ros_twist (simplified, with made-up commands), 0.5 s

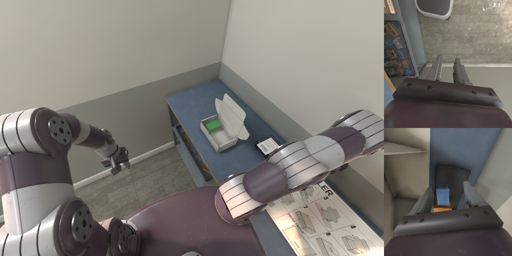R 73 -674 164, -7 -4 -100, 50 -87 0, 74. L 366 197 182, -4 0 -100, 1 100 0, 30. Base. Head -18 53. Camera 11 -25 843, 57 -18 -80, -31 -95 0

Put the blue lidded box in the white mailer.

right_twist: {linear: {x: -0.201, y: -0.032, z: -0.100}, angular: {x: 0.01, y: 0.00, z: -0.36}}
right_gripper: {position: 0.074}
left_twist: {linear: {x: -0.001, y: 0.000, z: 0.000}, angular: {x: 0.00, y: 0.00, z: 0.00}}
left_gripper: {position: 0.030}
cmd_vel: {linear: {x: 0.000, y: 0.000}, angular: {z: 0.000}}
head: {pan: 0.00, tilt: 0.00}
